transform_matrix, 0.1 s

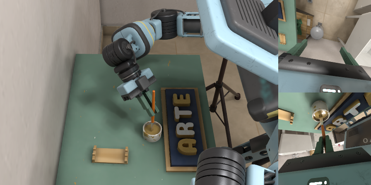R 450 3 126, -51 51 -69, -71 -70 1, 9. L 395 477 330, 0 0 -100, 0 100 0, 110. Base. Camera 525 749 1016, -3 -68 -73, -100 2 2
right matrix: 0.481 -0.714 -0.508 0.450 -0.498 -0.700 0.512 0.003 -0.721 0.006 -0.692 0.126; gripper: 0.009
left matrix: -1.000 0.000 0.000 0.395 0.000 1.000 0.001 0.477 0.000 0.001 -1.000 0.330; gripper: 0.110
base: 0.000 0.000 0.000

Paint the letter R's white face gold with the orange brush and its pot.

right matrix: 0.481 -0.716 -0.506 0.450 -0.499 -0.699 0.513 0.003 -0.720 0.006 -0.693 0.114; gripper: 0.000
left matrix: -1.000 0.000 0.000 0.395 0.000 1.000 0.000 0.477 0.000 0.000 -1.000 0.330
